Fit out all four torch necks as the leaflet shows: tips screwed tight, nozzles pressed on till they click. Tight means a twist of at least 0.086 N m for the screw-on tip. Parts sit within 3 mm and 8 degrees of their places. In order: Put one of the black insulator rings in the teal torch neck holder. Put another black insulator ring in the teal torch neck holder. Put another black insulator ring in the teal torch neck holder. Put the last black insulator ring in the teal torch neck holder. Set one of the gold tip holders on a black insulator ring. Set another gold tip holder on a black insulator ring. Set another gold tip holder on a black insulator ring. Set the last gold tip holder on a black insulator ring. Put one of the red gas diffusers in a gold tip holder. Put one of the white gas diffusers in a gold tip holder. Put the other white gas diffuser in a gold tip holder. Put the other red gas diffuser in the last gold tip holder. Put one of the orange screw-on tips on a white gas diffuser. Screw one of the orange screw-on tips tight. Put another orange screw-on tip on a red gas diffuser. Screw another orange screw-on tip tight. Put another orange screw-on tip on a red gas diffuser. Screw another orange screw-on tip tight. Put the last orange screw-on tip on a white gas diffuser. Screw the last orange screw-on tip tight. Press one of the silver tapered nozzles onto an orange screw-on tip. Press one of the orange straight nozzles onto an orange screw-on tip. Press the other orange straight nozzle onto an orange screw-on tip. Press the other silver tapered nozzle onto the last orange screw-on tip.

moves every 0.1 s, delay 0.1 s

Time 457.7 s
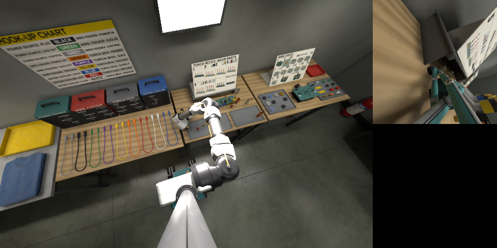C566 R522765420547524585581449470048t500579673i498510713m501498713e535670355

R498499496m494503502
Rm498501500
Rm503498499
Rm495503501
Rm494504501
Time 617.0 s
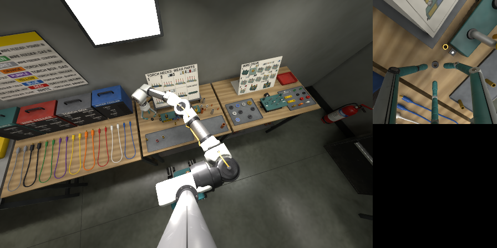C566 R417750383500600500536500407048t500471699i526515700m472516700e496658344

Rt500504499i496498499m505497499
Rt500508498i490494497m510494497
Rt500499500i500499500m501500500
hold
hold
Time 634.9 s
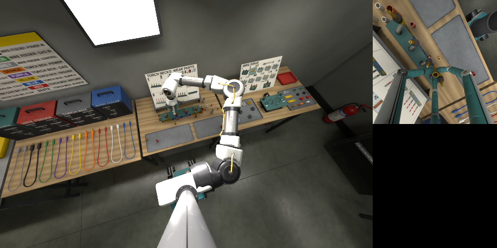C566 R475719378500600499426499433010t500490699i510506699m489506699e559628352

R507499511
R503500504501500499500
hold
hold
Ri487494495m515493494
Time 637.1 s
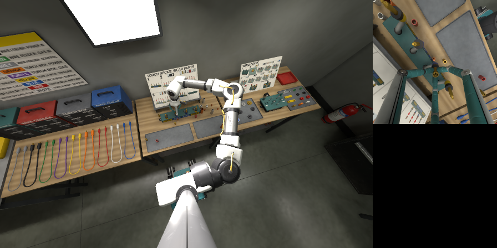C566 R477732381498600499426498433010t500490698i510507699m489507699e560636353

hold
R500501499500499500500t500506498i489496496m512494495
R500500499500498500500t500502500i496499499m504498499
Rt500499500i501500500m499500500
R499500499t500499500i501500500m499501500
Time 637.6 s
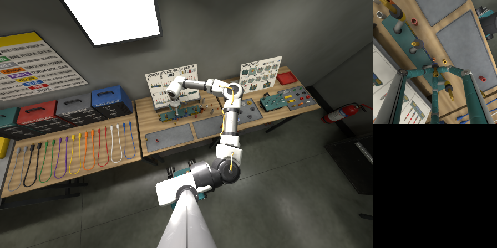C566 R477732381498600499427498432012t500490699i511507699m488507699e560636353

Rt500498500i501501500m499501500
Rt500498500i502501500m499501500
Rt500494500i505503500m496503500
Rt500493500m496502500
Ri503501500
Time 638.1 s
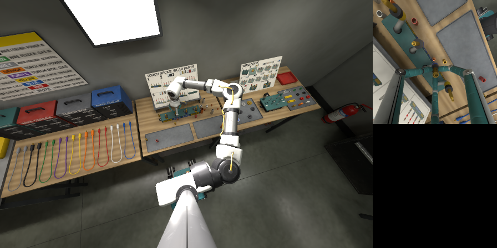C566 R477733381498600499427498432024t500483699i516510699m484510699e560636353

Rt500497500i501500500m498500500
R500493499t500498500i501500500
R499486498
R497475496e501486497
R492468492
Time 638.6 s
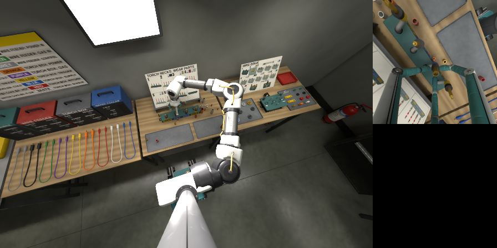C566 R477729380498600499427498432028t500479699i518510699m482510699e560634353

R481469484
R469476474500500501500
R458490466
R453502461499500501500
R451513459499500502500
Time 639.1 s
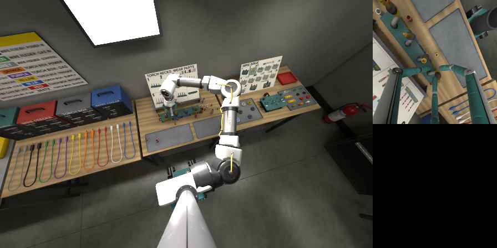C566 R462722369497600499427497432029t500479699i518510699m482510699e551629353

R450518459
R451523460500501503500
R452525460
R454528461500501503500
R454528462e457515498
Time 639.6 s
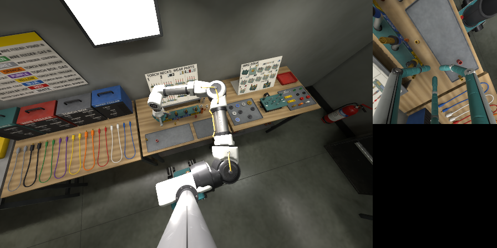C566 R444731355494600499426495433029t500479699i518510699m482510699e534634354

R455530462499500503500e456516496
R455531462e454519494
R456532463499500502500e457522493
R458532465500500502500e457523491
R464529470500500502500e463522491
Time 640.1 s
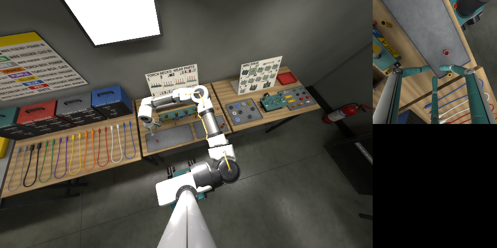C566 R426744340492600497426492433029t500479699i518510699m482510699e515641352

R470525475e470518491
R479520481
R485514487
R491508492
hold
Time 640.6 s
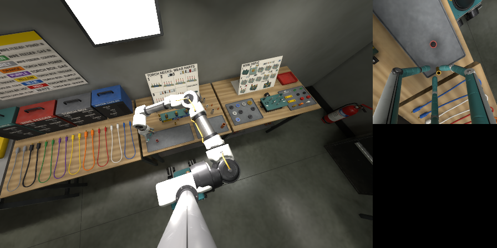C566 R417752332490600497426491433029t500479699i518510699m482510699e505646349

hold
hold
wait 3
R497504498
R495510497500501500500
R492515497
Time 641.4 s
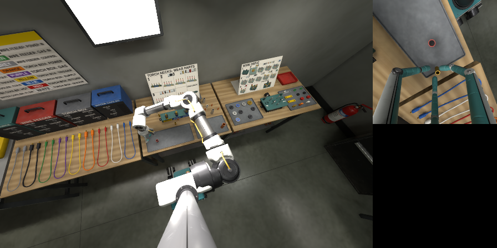C566 R416754332490599497426491433029t500479699i518510699m482510699e504647348

R491516497
R491515497
R492514496
R493511497
R494509497t500501500i498499500m502499500
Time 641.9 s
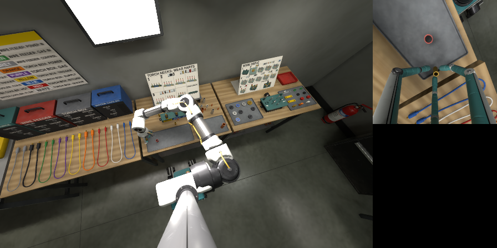C566 R413760331490599497426491433029t500479699i518510699m482510699e500652347

R495506498t500503500i496498500m504498500
Rm504498500
Rt500503500i496498500m504498500
Rt500503500i496498500m504498500
Rt500503500i496498500m504498500
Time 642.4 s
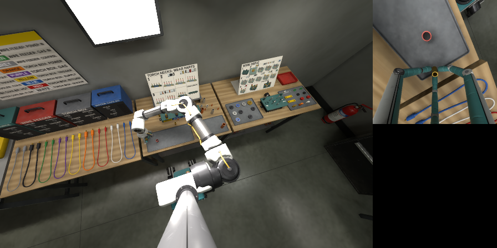C566 R412762331490599497426491433017t500484699i512507699m488507699e499653346

Rt500503500i496498500m504498500
Rt500503501i496498500m504498500
Rt500499500i499499499m501499499
R501496499t500503498i494496497m506496497
R504491500t500508496i489493495m511493495
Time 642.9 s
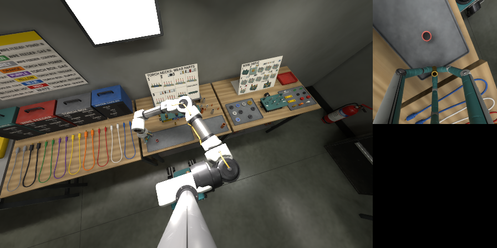C566 R412761331490599497426491433012t500485699i510505699m490505699e500653346

R510482503t500511497i487493495m514493495
R516473506t500510497
R523464514m512494495
R530458522i487492495m512493495
R535455530500500499500
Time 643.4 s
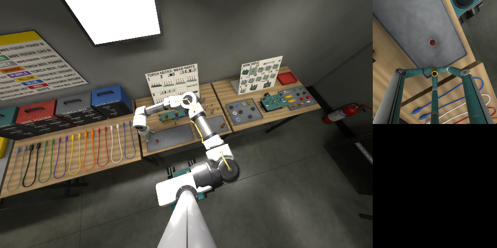C566 R419750335490599498426491433010t500487698i509506699m491505699e509645350

R538455535500500498500
R538457538
R538459539500500498500
R538460541500500498500
R539461542501500498500
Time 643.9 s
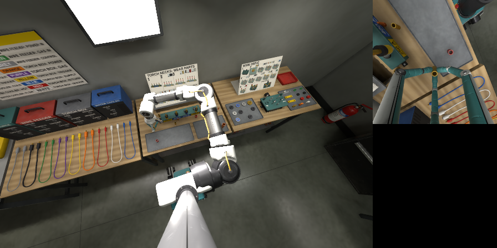C566 R437731353492600498426492433010t500487698i509506699m491505699e527635354

R538463542
R538465542501500498500
R535470539e530489500
R530476535i488491495e525490499
R523484527
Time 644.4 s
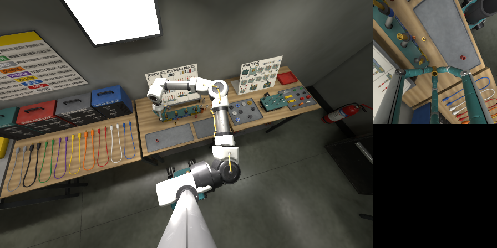C566 R451720369493600499426494434010t500486698i509506699m491505699e542630354

R517493519
R510498512
R504500505500500499500
hold
hold
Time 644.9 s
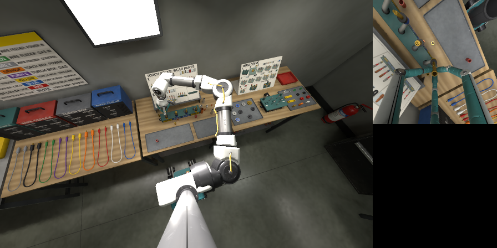C566 R455719374494600498426494433010t500486698i510505699m491505699e545630354

hold
hold
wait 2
R499505499
R498510500499500499500
R498514500
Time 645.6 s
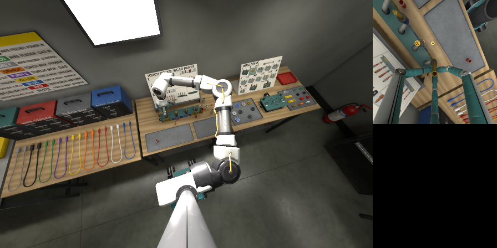C566 R455720374494600498426494433010t500486698i510505699m491505699e544631354

R498514499
R499514498
R500514498
R500516499
R500519499
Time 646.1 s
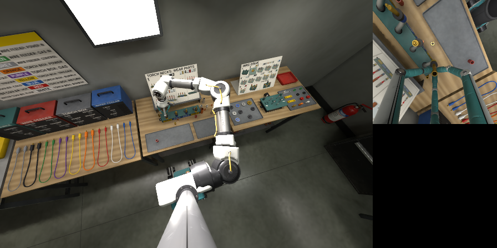C566 R455727374495600497426494433010t500486698i510505699m491505699e543634355

R499518499
R499514499
hold
hold
Rm512494495
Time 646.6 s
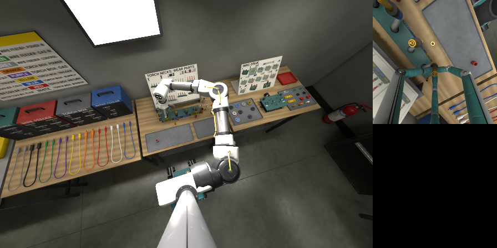C566 R455732375495600497426494434010t500487698i510506699m492505699e542637355

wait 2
R500500498500499500500t500505499i494495498m506497498
R500500498500498500500t500499500i499500500m500499500
Ri501500500m499500500
Rt500499500i501501500m499501500
R499500499t500498500i502501500m499501500
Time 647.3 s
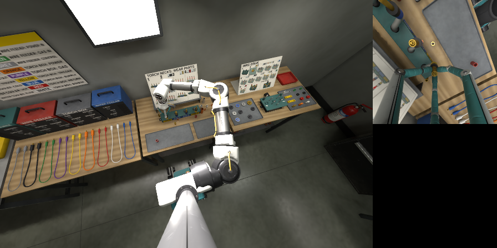C566 R455732374495600497427494432014t500485699i511507699m489506699e542637355

Rt500497500i502501500m498501500
Rt500496500i503502500m497502500
Rt500498500i504502500m495503500
R499497498t500499500i504502500m495503500
R499491498t500499501i503502500m496502500
R498484499t500498501i502501500
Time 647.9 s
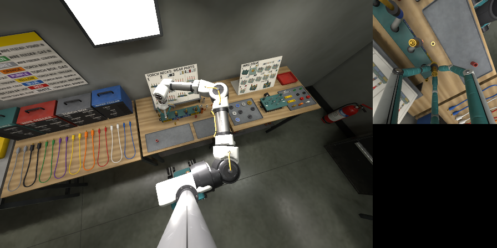C566 R455732374495600497427494432026t500480699i517510699m483510699e542637355

R492476501501499499500
R484476504503499499500
R471488508505498498500
R463507512507498497500
R460528514510497496500
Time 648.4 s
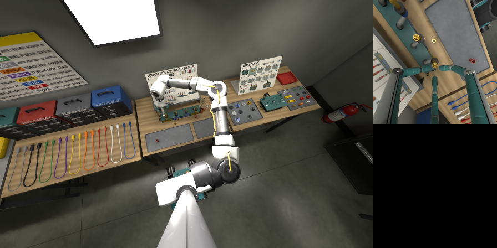C566 R447726378497600501428499431029t500479700i518510699m482510699e534634354

R462543516512497495500
R467550514512497495500
R473551513511497495500
R479546512509498496500
R486538512507498497500
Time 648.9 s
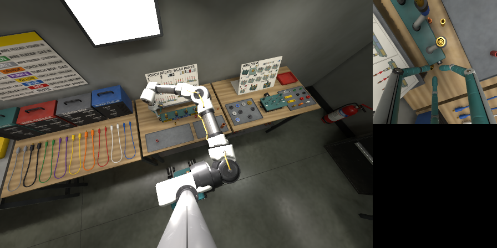C566 R435745385504599516431514429029t500479700i518510699m482510699e514644352

R491527509505499499500
R495518507
R497509504502500500500
hold
R499500499501500500500
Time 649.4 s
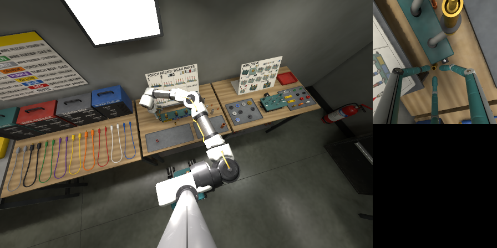C566 R433754389505598520432518429029t500479700i518510699m482510699e509649350

hold
hold
hold
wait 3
R500504500
R501509501
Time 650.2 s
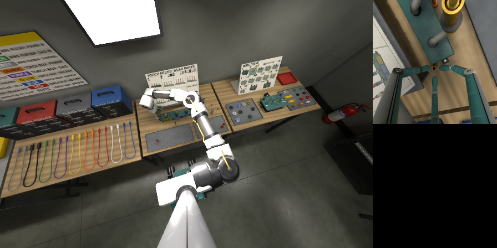C566 R433754389505598520432518429029t500479700i518510699m482510699e509649350

R501514501
R501516502
R500516502
R500515502
R500512502
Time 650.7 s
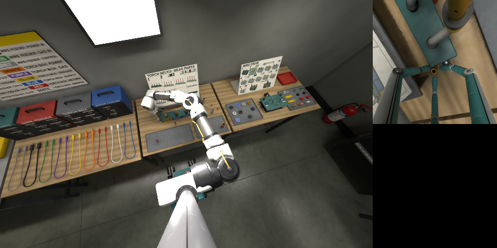C566 R434760390505598520432518429029t500479700i518510699m482510699e508654350

R500509500t500503500i498499500m502499500
R500506500t500505500i496498500m504498500
Rt500505500i496498500
Rt500505500i496498500m504498500
Rt500505500i496498500m504498500
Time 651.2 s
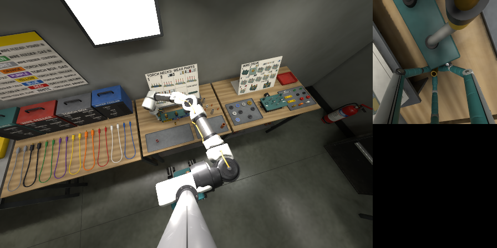C566 R434763391505598520432518429018t500485700i514508699m486508699e508656350

Rt500505500i496498500m504498500
Rt500505500i496497500m504498500
Rt500503499i497498499m502499499
Rt500506497i492495496m507495497
R500496498t500510496i487492494m512492495
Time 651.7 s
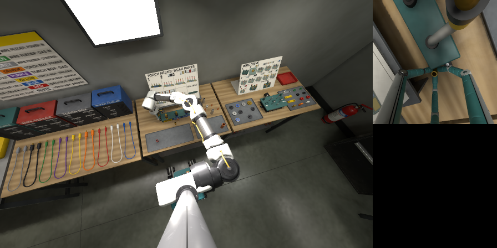C566 R434763391505598520432518429012t500489700i511507700m489507699e508656350

R500490499t500511496i486492494m514492494
R500481499m515493494
R499474499
R499467498t500509497
R500458498e503473501
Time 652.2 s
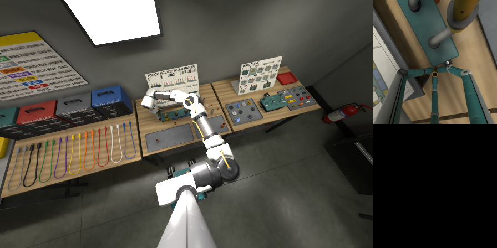C566 R434754391505598520432518429010t500490699i511506699m489506699e509651350

R502449499e507468502
R507440498
R518439498499500500500
R532442497498500500500
R546451497497500500500
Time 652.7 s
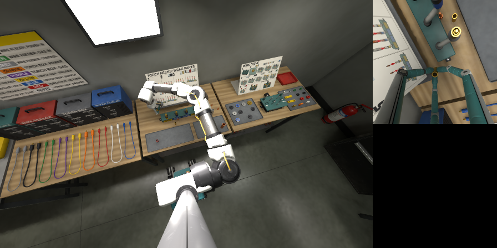C566 R441731390505598520432518429010t500490699i511506699m489506699e518636352

R556460496497500500500
R562468496497500500500
R565475496497500500500
R567481496497500500500
R568485495496500500500
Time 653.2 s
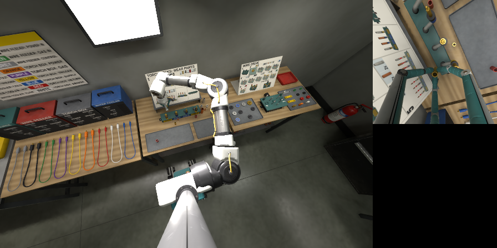C566 R464720389504599517432515428010t500490699i511506699m489506699e544626353

R568489495
R567492495497500500500i486493495m515494494e563497489
R562495495e558499487
R553498496498500500500e549501487
R541501496
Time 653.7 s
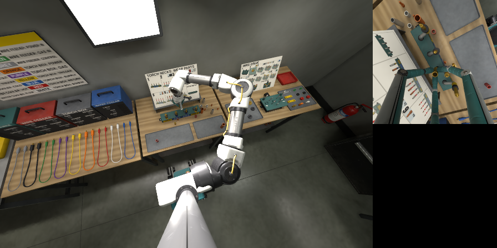C566 R492717387503599513432511427010t500490699i511507699m489507699e570624348

R528503497
R517502498499500499500
hold
hold
Rt500508497i485494494
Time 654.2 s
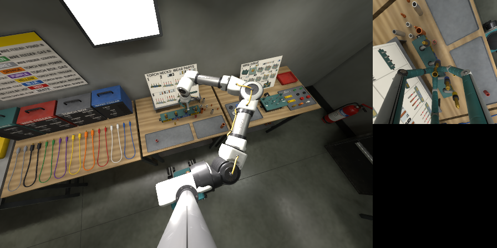C566 R498718386503599512432511427010t500490699i511507699m489507699e576625345

hold
hold
hold
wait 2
R499505500497500500500
R500510500495500501500
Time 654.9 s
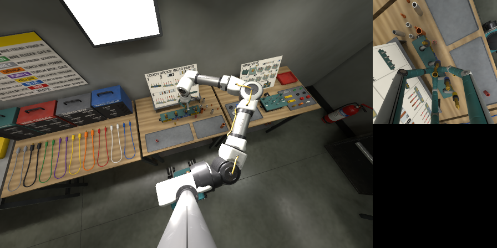C566 R498719387503599510432510427010t500491699i510507699m489507699e576625346

R500514500495500501500
R500514500
R500513499
R499513498
R499517498t500507498m516494494
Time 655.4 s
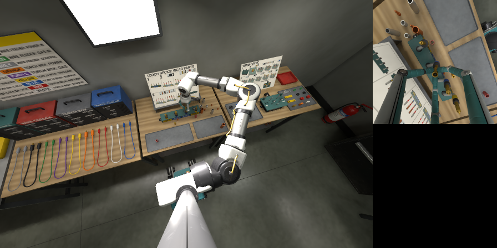C566 R499725386502600507432507427010t500491699i510507699m489507699e576629347

R499520498
R499518499
R499513499
R499507499
hold
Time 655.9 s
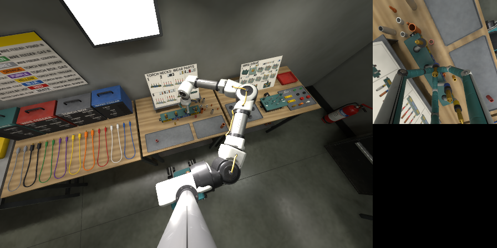C566 R498732386502600507432507427010t500490699i511507699m490507699e575632348

hold
Rt500505498i489495496m512496496
R500500499500499500500t500502500i496498499m504499499
Rt500499500i501500500m499500500
Rt500499500i501501500m499501500
R499500499500499499500t500498500i501501500m499501500
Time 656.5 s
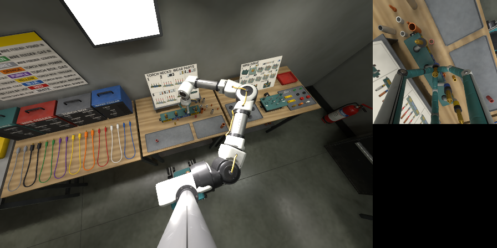C566 R499732386502600507433506426014t500489699i513508699m488508699e575633348

Rt500497500i501501500m498501500
R499499498t500493500i504503500m495503500
R500499498500500500500t500493500i505502500
Ri503501500m497501500
R499498499t500497500i502500500m498500500
